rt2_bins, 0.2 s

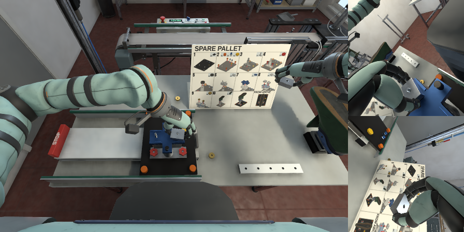R 464 -377 282, 36 -19 -91, 50 87 1, 36, tips 12 16 104, 19 65 105, 6 64 105. L 295 -15 237, 0 0 -100, 13 99 0, 35, tips 12 -12 105, 20 -60 106, 6 -60 105. Base. Head 0 54. Camera 93 -2 654, 54 0 -84, 0 -100 0

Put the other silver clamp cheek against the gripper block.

0 128 128 128 128 128 128 191 128 128 128 128 128 128 128 128 128 128 128 131 128 128 133 191 128 128 128 128 128 128 128 128 128 128 128 128 128 128
